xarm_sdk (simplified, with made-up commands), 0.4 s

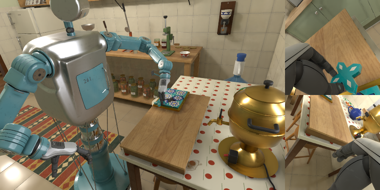R 307 -369 196, 0 0 -100, 57 82 0, 96, tips 15 -12 123, 21 106 124, 4 106 125. L 414 250 133, 3 1 -100, -25 97 0, 7, tips 15 -33 124, 16 -65 126, 6 -44 66. Base. Camera 750 -607 694, -42 77 -48, 89 45 -8
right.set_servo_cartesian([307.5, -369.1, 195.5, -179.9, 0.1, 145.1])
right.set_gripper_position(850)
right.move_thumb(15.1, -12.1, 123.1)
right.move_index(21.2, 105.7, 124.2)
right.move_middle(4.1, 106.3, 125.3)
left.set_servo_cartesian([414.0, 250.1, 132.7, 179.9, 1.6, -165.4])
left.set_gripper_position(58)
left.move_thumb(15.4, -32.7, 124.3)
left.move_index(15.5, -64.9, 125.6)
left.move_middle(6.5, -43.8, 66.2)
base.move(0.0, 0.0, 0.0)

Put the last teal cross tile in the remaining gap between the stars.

right.set_servo_cartesian([307.5, -369.1, 195.6, -179.9, 0.1, 145.1])
right.move_thumb(15.0, -12.0, 123.1)
right.move_index(21.2, 105.6, 124.3)
left.set_servo_cartesian([444.0, 333.9, 132.4, 180.2, 4.1, -179.1])
left.set_gripper_position(0)
left.move_thumb(15.8, -38.5, 122.8)
left.move_index(15.9, -59.5, 124.2)
left.move_middle(6.5, -43.7, 65.1)
base.move(0.1, 0.0, 0.0)
